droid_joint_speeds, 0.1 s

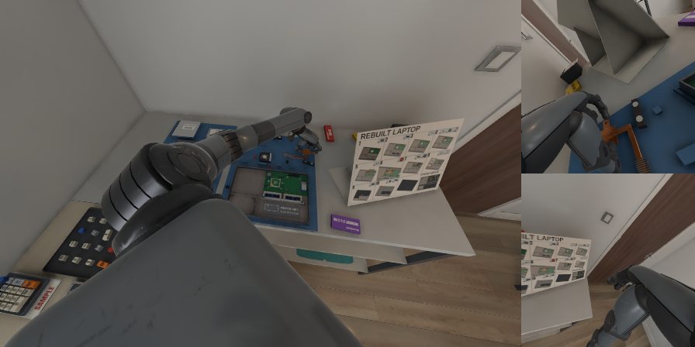R joints 59 74 -26 98 -108 88 -149, 582 -242 430, 0 0 -100, 100 0 0, 96, tips 17 -13 122, 29 106 123, 6 107 125, -18 107 121. L joints 35 41 -26 59 78 -55 -49, 664 331 21, 2 -1 -100, -70 71 -2, 25, tips 17 -18 108, 26 -75 109, 6 -43 75, -13 -40 67. Torso joints 737. Base. Head 48 55. Camera 99 53 661, 39 43 -82, 74 -68 0

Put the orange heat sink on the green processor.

[0.00, 0.01, 0.00, 0.01, 0.00, 0.00, 0.00, 0.00, 0.000, 0.000, 0.000, 0.000, 0.000, 0.000, 0.000, 0.000, 0.000, 0.000, 0.000, 0.000, 0.02, -0.07, -0.01, -0.14, 0.02, 0.05, -0.11, 0.74, 0.000, 0.000, 0.000, 0.000, 0.000, 0.000, 0.000, 0.000, 0.000, 0.000, 0.000, 0.000, 0.000, 0.000, 0.000, 0.00, 0.00, 0.00]
